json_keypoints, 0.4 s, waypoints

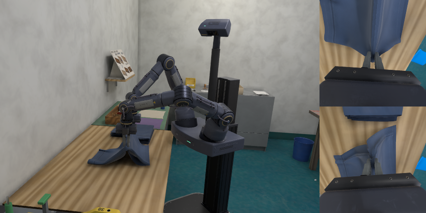R 477 -157 133, 0 0 -100, -85 52 0, 10. L 582 16 136, 0 -1 -100, -85 52 0, 11. Base. Camera 1057 1218 716, -48 -84 -26, -87 48 4
{"right": {"points": [476.7, -156.5, 253.4, 489.2, -164.6, 133.5, 463.9, -149.1, 133.4]}, "left": {"points": [581.4, 16.9, 255.6, 568.5, 24.0, 135.6, 594.7, 8.0, 135.7]}, "base": [0.0, 0.0, 0.000]}

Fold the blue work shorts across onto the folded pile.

{"right": {"points": [476.8, -156.4, 260.7, 487.5, -163.6, 140.8, 465.6, -150.2, 140.7]}, "left": {"points": [581.2, 17.6, 261.9, 570.8, 23.4, 141.8, 592.3, 10.3, 142.0]}}
